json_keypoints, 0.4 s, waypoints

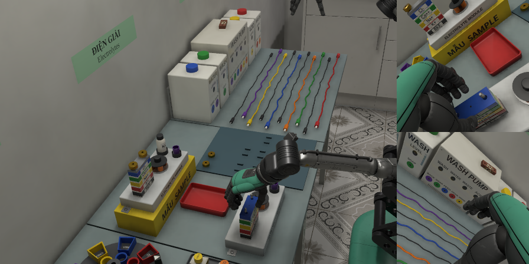R 518 -297 339, 0 0 -100, 100 0 0, 96, tips 15 -12 123, 21 106 124, 4 106 125, -13 107 122, -28 104 102. L 522 612 142, 0 -7 -100, -100 8 -1, 36, tips 15 -21 124, 21 -73 125, 4 -72 125, -13 -72 122, -28 -71 110. Base. Camera 292 1412 929, 34 -76 -56, -93 -35 -8
{"right": {"points": [518.2, -297.0, 459.1, 460.1, -297.1, 339.1, 576.1, -297.1, 339.0], "thumb": [15.0, -12.0, 123.1], "index": [21.1, 105.6, 124.2], "middle": [4.0, 106.3, 125.3], "ring": [-12.5, 106.7, 121.6], "little": [-28.1, 104.4, 102.2]}, "left": {"points": [521.1, 620.4, 261.4, 493.5, 614.7, 141.5, 549.6, 610.2, 141.9], "thumb": [15.2, -20.9, 124.3], "index": [21.3, -72.6, 125.4], "middle": [4.1, -71.7, 124.9], "ring": [-12.8, -71.5, 121.6], "little": [-27.6, -71.1, 109.5]}, "base": [0.0, 0.0, 0.000]}

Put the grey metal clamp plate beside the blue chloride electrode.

{"right": {"points": [518.2, -297.2, 459.0, 460.1, -297.2, 339.1, 576.1, -297.2, 339.0]}, "left": {"points": [521.3, 620.7, 267.0, 491.7, 615.2, 147.0, 551.4, 610.3, 147.5], "thumb": [15.2, -18.8, 124.2], "index": [21.3, -74.9, 125.2], "middle": [4.1, -73.3, 124.8], "ring": [-12.7, -73.7, 121.6], "little": [-27.6, -75.4, 109.4]}, "base": [-0.1, 0.0, 0.000]}
